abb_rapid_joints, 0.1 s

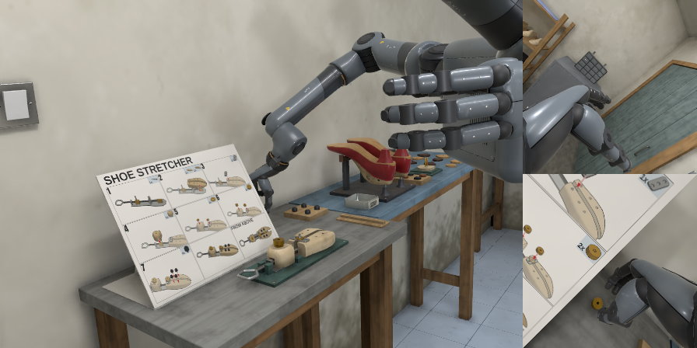R joints 78 93 -106 101 -126 40 -100, 530 -434 74, 0 -1 -100, 86 -51 1, 37, tips 17 20 124, 26 73 125, 6 73 125, -13 40 67. L joints 131 20 108 144 -45 -112 -36, 375 424 430, 88 -48 -5, -48 -88 1, 96, tips 17 13 122, 29 -106 123, 6 -107 125, -18 -107 121. Torso joints 693. Base. Camera 532 894 465, -1 -98 -22, -100 3 -6
T_ROB_R: MoveAbsJ [78.2,93.5,-106.0,100.9,-125.8,39.9,-100.0], vmax, fine, tool0;
T_ROB_R: g_MoveTo 37.0;
T_ROB_R: Set_thumb [17.1,19.8,124.1];
T_ROB_R: Set_index [25.9,73.3,125.1];
T_ROB_R: Set_middle [5.6,73.2,124.7];
T_ROB_R: Set_ring [-13.1,40.0,66.9];
T_ROB_L: MoveAbsJ [131.4,20.2,108.0,143.7,-45.2,-111.8,-35.6], vmax, fine, tool0;
T_ROB_L: g_MoveTo 96.0;
T_ROB_L: Set_thumb [16.9,12.6,122.0];
T_ROB_L: Set_index [29.1,-106.0,123.5];
T_ROB_L: Set_middle [5.6,-106.9,124.6];
T_ROB_L: Set_ring [-18.0,-107.0,121.0];
Set_torso [692.8];
Set_base [0.0,0.0,0.0];

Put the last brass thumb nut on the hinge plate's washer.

T_ROB_R: MoveAbsJ [77.0,93.1,-106.9,97.8,-123.4,32.9,-106.9], vmax, fine, tool0;
T_ROB_R: g_MoveTo 36.9;
T_ROB_R: Set_thumb [17.2,19.8,124.1];
T_ROB_R: Set_index [26.0,73.2,125.1];
T_ROB_R: Set_middle [5.6,74.0,124.7];
T_ROB_R: Set_ring [-13.3,39.8,66.4];
T_ROB_L: MoveAbsJ [131.3,20.2,108.0,143.7,-45.2,-111.8,-35.6], vmax, fine, tool0;
